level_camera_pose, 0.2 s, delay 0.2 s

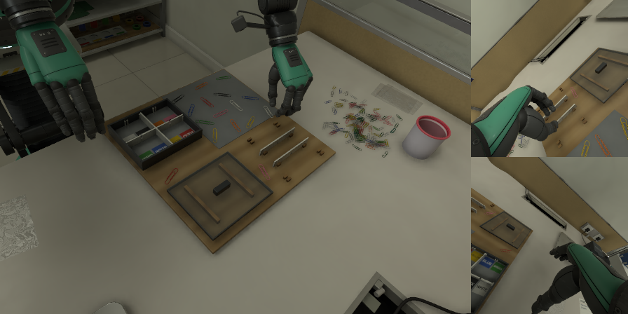R -211 402 426, 0 100 0, 64 0 -76, 96, tips 15 -12 123, 21 106 124, 4 106 125, -13 107 122, -28 104 102. L 160 488 583, -3 100 1, -53 -2 85, 17, tips 15 -31 124, 24 -63 125, 6 -63 125, -10 -40 66, -21 -39 59. Camera 609, 10 75 65, 99 -13 0
R447601357500600500564500424096t500500500i500500500m500500500r500500500l500500500 L540622396497600501447498585017t500500500i500500500m500500500r500500500l500500500

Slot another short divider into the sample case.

R447601356 L549637397500600500431500572016
